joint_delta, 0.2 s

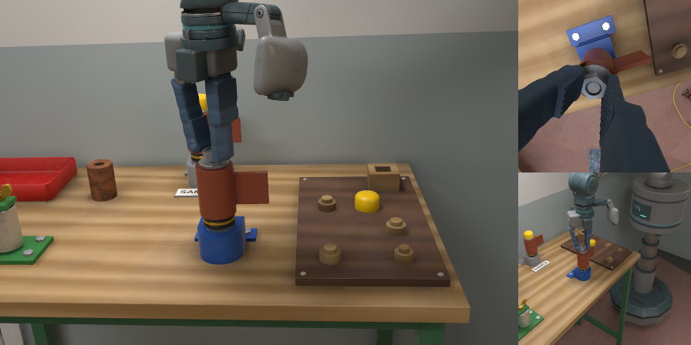R joints -17 60 60 0 60 -55, 718 208 145, -1 0 -100, -95 32 1, 23. Torso joints 330. Camera 424 831 399, 33 -86 -39, -94 -34 -5

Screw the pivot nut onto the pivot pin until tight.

R497508484502506807477
